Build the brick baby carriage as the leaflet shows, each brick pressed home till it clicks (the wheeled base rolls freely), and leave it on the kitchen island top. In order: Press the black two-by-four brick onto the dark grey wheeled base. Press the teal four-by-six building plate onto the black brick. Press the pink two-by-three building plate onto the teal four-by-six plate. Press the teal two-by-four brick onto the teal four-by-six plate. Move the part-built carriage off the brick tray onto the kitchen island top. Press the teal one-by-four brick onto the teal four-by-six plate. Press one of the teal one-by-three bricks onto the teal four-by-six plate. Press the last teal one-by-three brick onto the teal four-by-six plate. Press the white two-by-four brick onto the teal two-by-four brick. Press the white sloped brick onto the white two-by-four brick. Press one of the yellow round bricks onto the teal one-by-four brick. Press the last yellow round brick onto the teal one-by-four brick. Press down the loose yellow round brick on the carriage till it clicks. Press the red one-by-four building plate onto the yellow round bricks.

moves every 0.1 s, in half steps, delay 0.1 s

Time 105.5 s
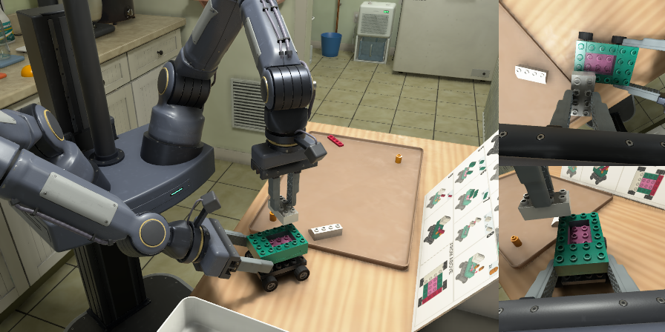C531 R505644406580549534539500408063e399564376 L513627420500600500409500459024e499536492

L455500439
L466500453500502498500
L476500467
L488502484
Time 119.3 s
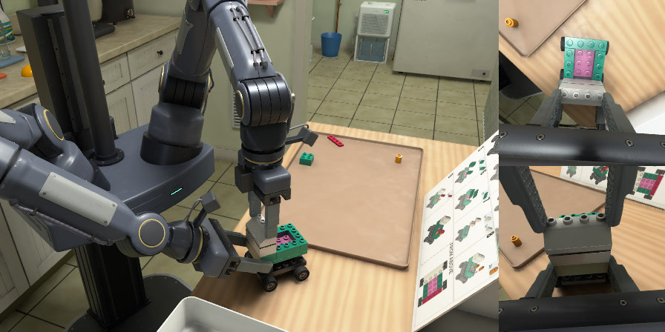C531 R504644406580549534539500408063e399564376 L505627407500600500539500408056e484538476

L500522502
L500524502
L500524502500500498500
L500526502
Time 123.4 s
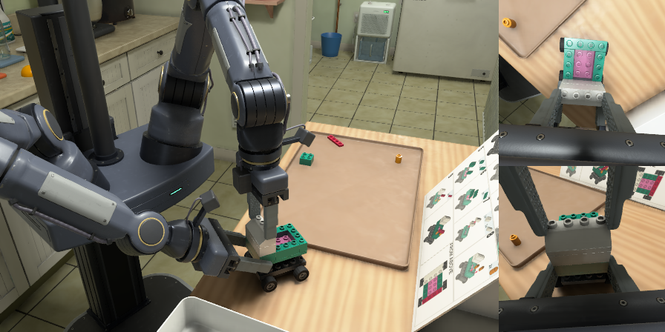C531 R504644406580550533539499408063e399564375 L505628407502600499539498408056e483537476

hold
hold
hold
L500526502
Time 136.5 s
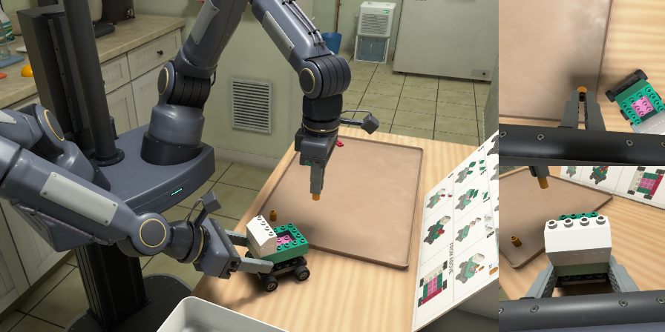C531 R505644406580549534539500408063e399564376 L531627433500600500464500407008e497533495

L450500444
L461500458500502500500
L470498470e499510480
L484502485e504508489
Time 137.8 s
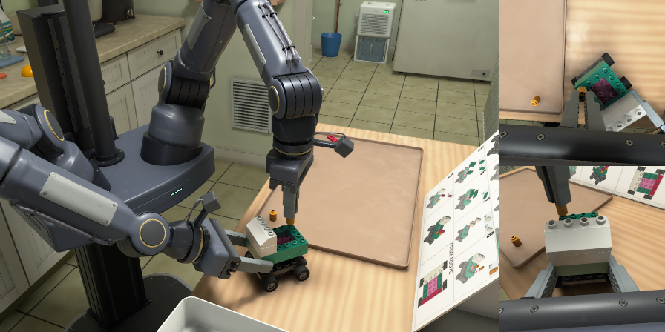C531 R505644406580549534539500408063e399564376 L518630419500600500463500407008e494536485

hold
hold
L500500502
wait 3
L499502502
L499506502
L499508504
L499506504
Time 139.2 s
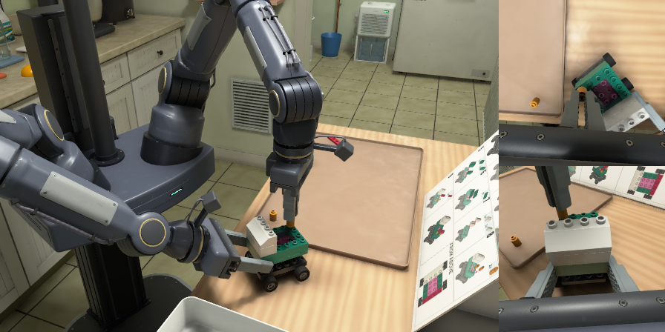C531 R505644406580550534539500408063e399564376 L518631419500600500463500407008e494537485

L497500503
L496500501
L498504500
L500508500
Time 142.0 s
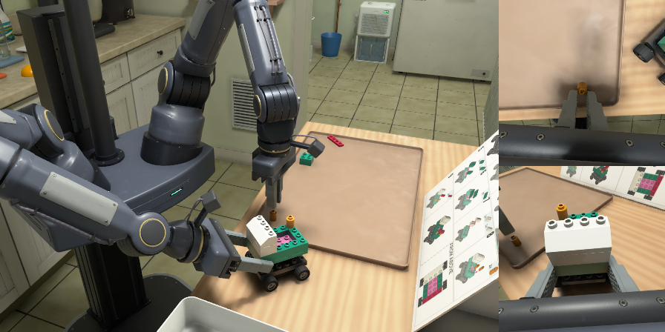C531 R505644406580549534539500408063e399564376 L512646448500600500450500413013e494530500

hold
hold
hold
L498504500
L498510500498500500500
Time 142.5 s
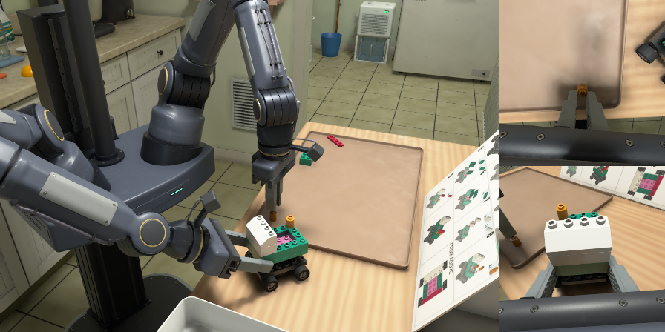C531 R505644406580549534539500408063e399564376 L512647448500600500450500413013e495531499

L498516500
L498518500
L498512500
L500506502
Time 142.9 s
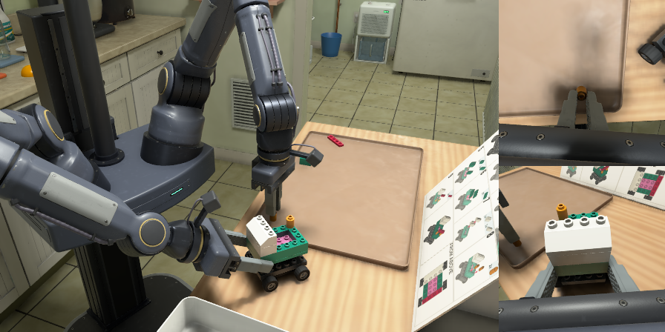C531 R505644406580549534539500408063e399564376 L512650448500600500450500413013e496532497

hold
hold
L499500502500500500488
hold
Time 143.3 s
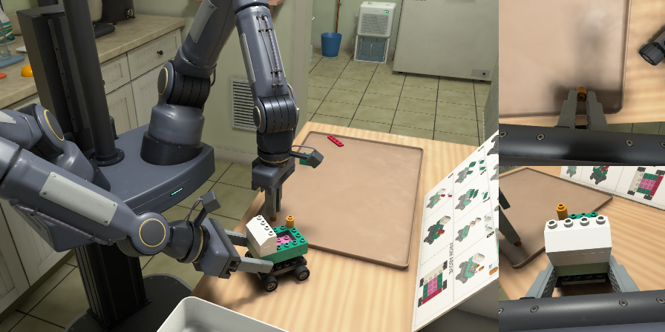C531 R505644406580549534539500408063e399564376 L512651448500600500450500413013e496532497

hold
hold
hold
L500496500
L500488500
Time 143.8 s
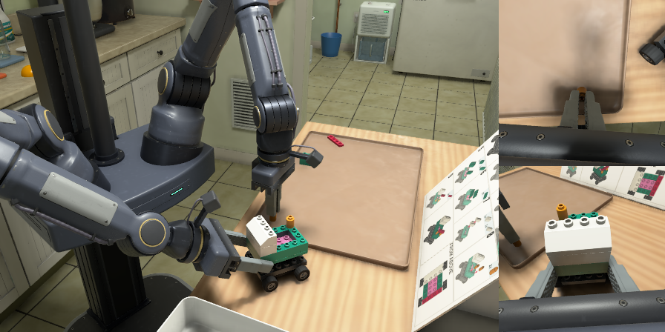C531 R505644406580549534539500408063e399564376 L512651448500600500450500413008e496532497

L500470500500502500500
L499452496500506500500
L503438485500514500500
L508430471500520500500
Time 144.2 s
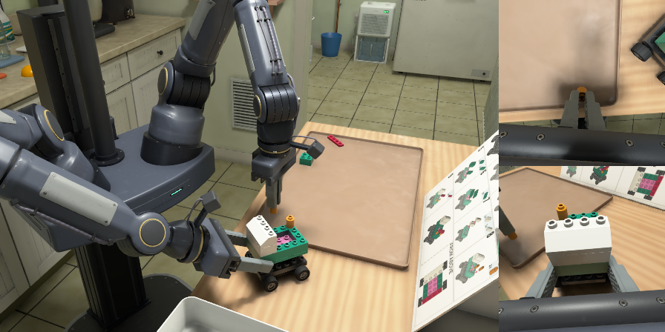C531 R505644406580549534539500408063e399564376 L512643447500600500447500415008e494530500

L513430452500526500500
L518430436500528500500
L519440426502528500500
L520452421500528500500
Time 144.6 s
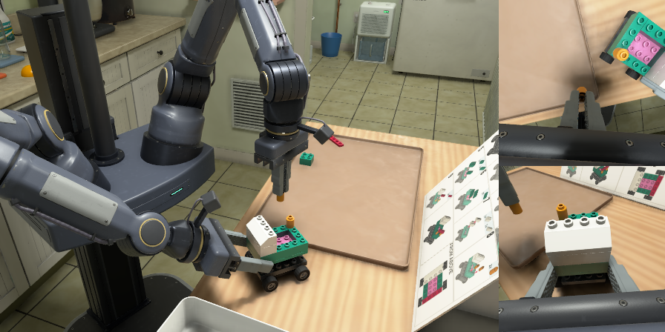C531 R505644406580549534539500408063e399564376 L515628436500600500432500427008e494530501

L522470419500530500500
L522484421500530498500
L519496426500530498500
L519500432498528500500
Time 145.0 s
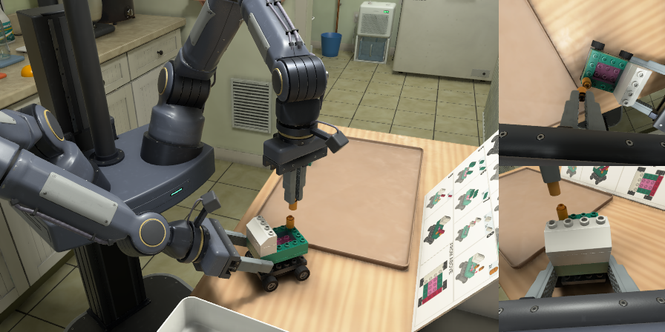C531 R505644406580549534539500408063e399564376 L520623418500600501418501443008e497536490

L514508447498526500500
L511518467500522498500
L504524483500516498500
L503528493500508500500
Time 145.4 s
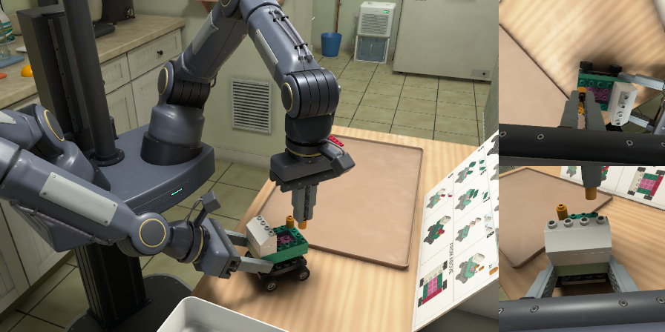C531 R505644406580549534539500408063e399564376 L523626408500600501409501459008e499543480

L500520500
L500512502
hold
L499502502
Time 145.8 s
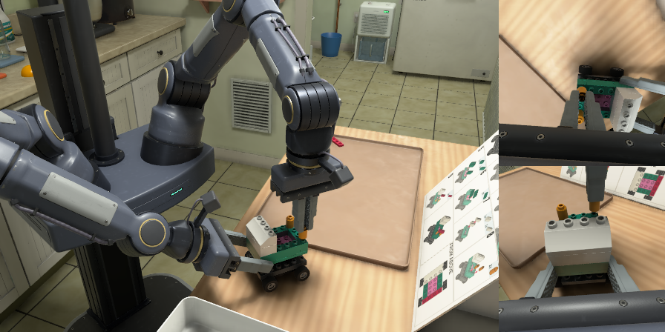C531 R505644406580549534539500408063e399564376 L523629407500600501408500461008e500545478

L499500502
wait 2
L499504502
L499508502
L499508502
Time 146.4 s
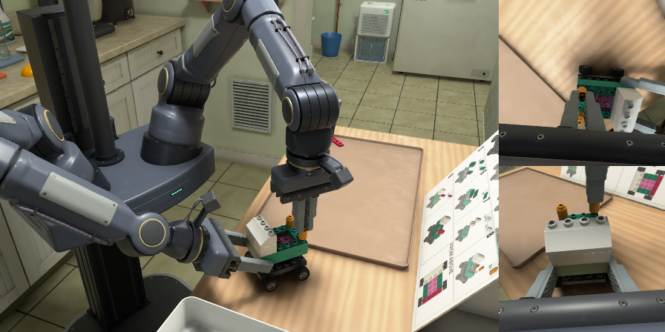C531 R505644406580549534539500408063e399564376 L523630408500600501408500461008e500545478

L500506502
hold
L502502501
L501502504
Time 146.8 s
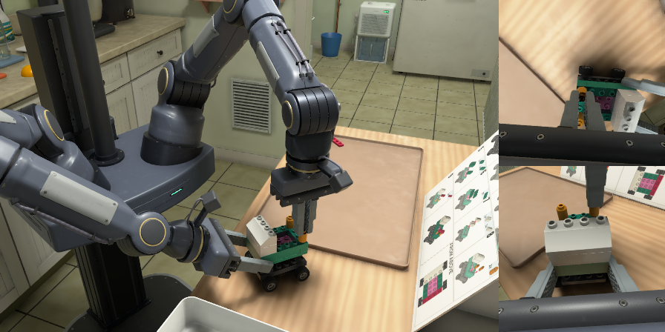C531 R505644406580550534539500408063e399564376 L523631408500600501408500461008e501546478

L497502507
L497502505
L496502501
L498504500
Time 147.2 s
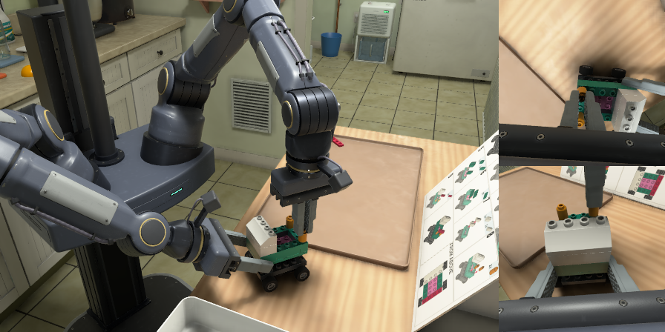C531 R505644406580550534539500408063e399563376 L523632408500600500408500461008e501545478

L500508500
L500510502
L500510502
L499510502
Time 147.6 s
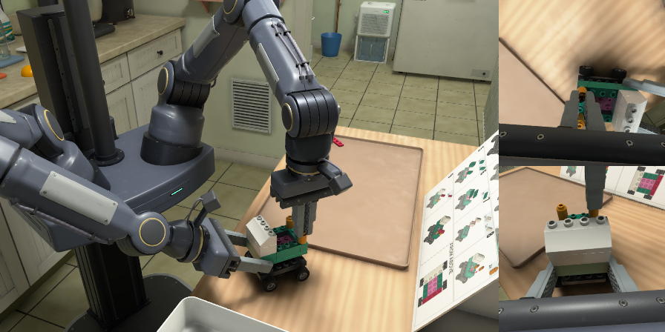C531 R504644406580550534539500408063e399564376 L523632408500600501408500461008e501546477

L499512502
hold
hold
hold
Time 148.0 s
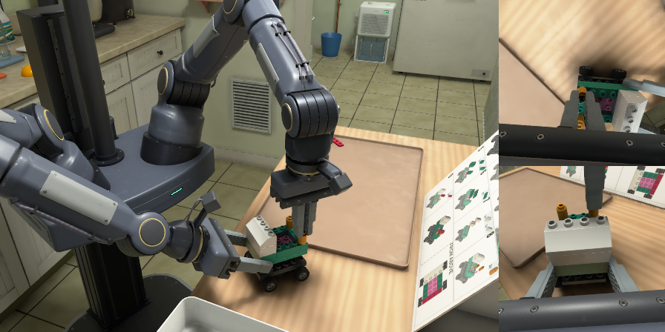C531 R504644406580550534539501408063e399563376 L523632408500600500408500461008e501546478

hold
L499508502500500500510
L500506502500500500505
L499504502
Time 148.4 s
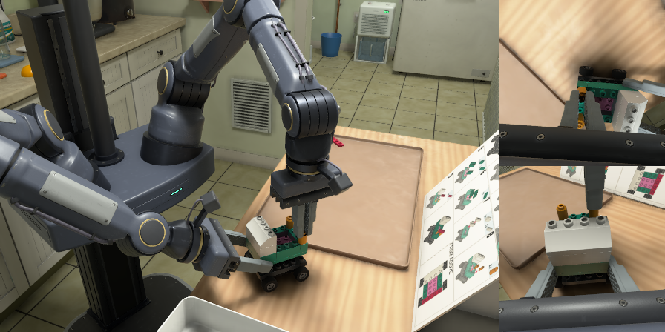C531 R504644406580550534539501408063e399563376 L523632408500600500408500461008e501546478

L499502502
hold
hold
hold
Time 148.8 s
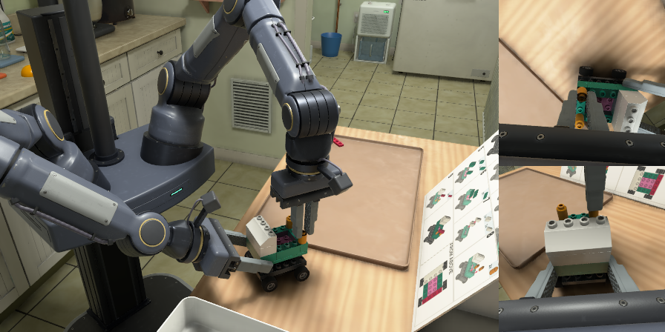C531 R504644406580549534539501408063e399564376 L523632408500600501408500461013e501546478

hold
L499492502
L499482504
L493478514
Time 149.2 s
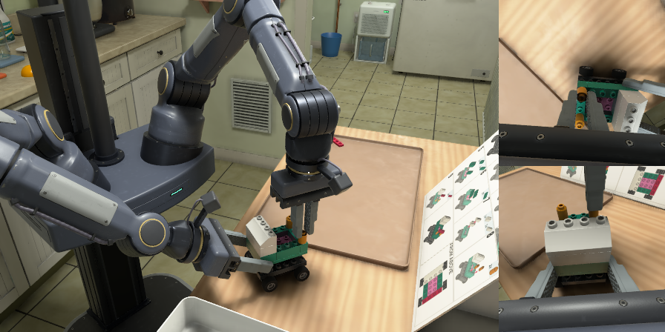C531 R505644406580549534539500408063e399564376 L523632408500600501408500461013e501546478

L488482528500500500487
L483490541
L481496548
L483502541
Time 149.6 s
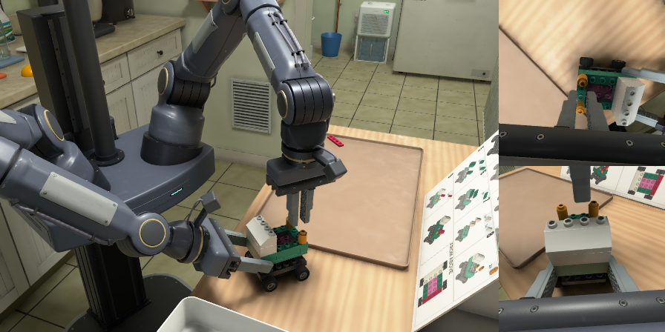C531 R505644406580549534539500408063e399564376 L521629413500600501408500461013e500541483

L488508528
L495512514
L497510505
L499510502
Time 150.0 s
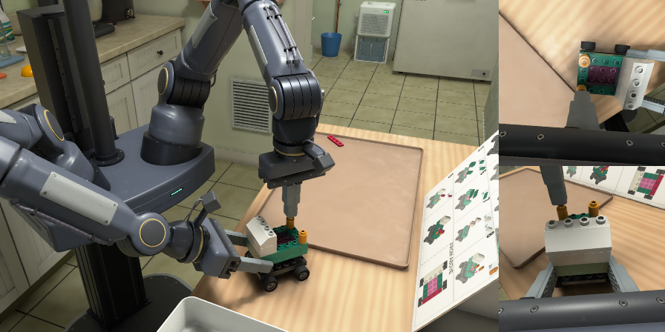C531 R505644406580549534539500408063e399564376 L518630419500600501408500461000e499538487

L499508502
L500510502
L500512502
hold
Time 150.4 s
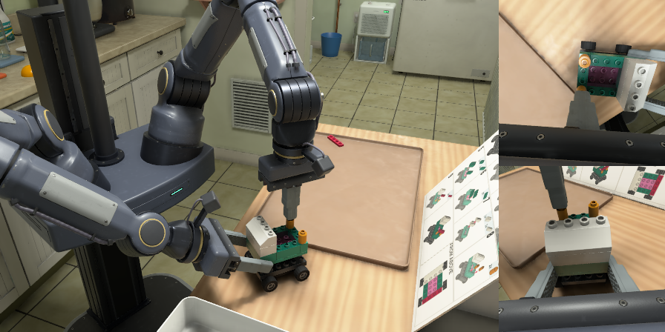C531 R504644406580549534539500408063e399564376 L518631419500600501408500461000e499539487

hold
hold
hold
L500504502
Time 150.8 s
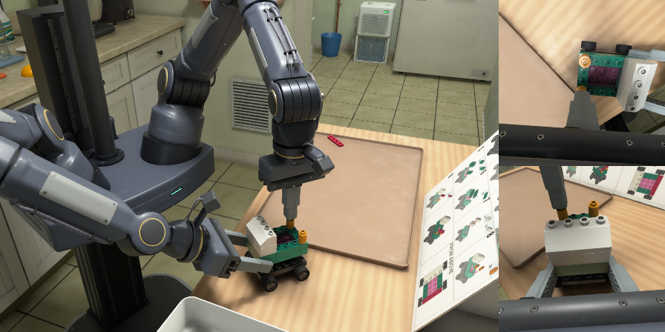C531 R504644406580550534539500408063e399564376 L518631419500600501408500461000e499539487

L499494502
L499486506
L501480512
L508478527
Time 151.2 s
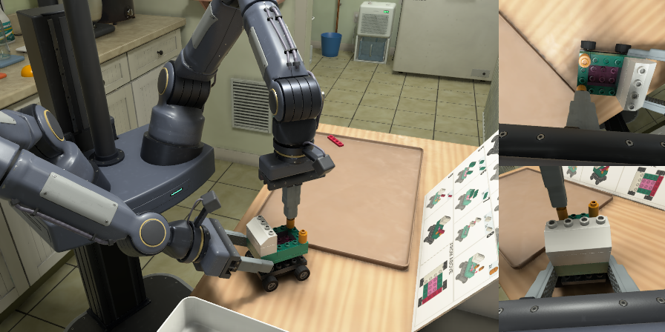C531 R505644406580549534539500408063e399564376 L518630419500600501408500461000e499538487

L515480544500500500513
L521488563
L529496577
L531498585
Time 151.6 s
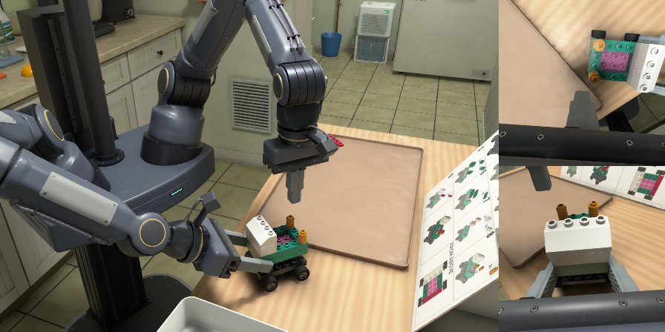C531 R505644406580549534539500408063e399564376 L521627428500600501408500461000e499535495

L531498589
L532500591
L531500589
L531498589
